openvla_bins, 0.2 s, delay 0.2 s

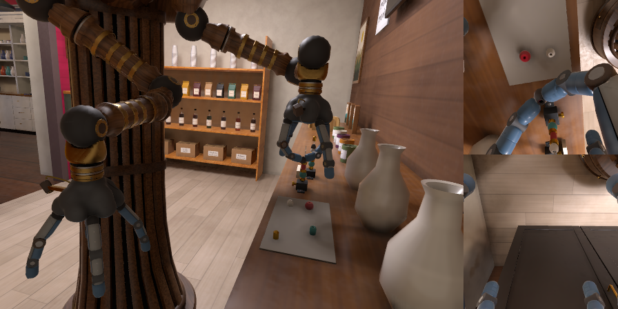R -299 220 618, -5 97 23, 87 -7 49, 195, tips 0 -110 179, 109 0 179, 0 109 179, -109 0 179. L 195 18 784, -4 97 22, -95 3 -31, 11, tips 0 15 163, 116 0 177, 0 -15 163, -116 0 176. Base. Camera 1273, 5 -97 -23

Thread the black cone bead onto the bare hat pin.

128 128 128 128 128 128 255 128 128 128 128 128 128 128 128 128 128 128 128 138 110 158 128 126 129 0 128 128 128 128 128 128 128 128 128 128 128 128 128 128 128
